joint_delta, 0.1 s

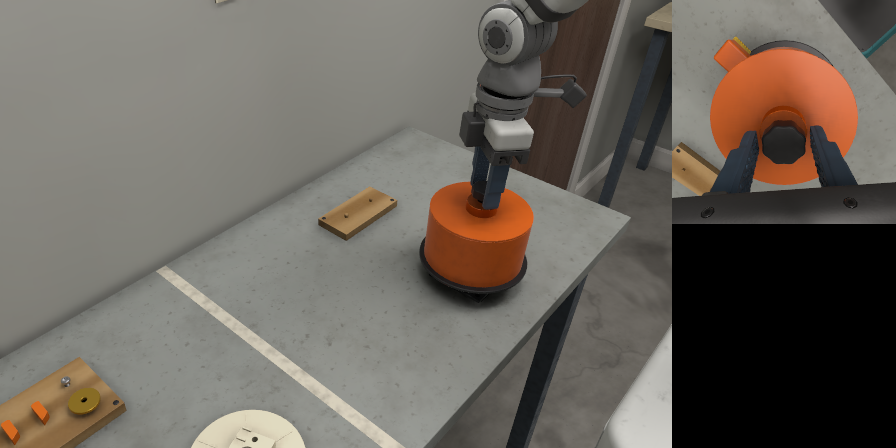R joints 8 17 129 0 33 122, 449 -54 159, 1 0 -100, -77 64 -1, 44. Torso joints 589. Base. Camera 126 614 632, 53 -59 -60, -74 -68 1

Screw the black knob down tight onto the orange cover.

R502501499506502179500 B500500500
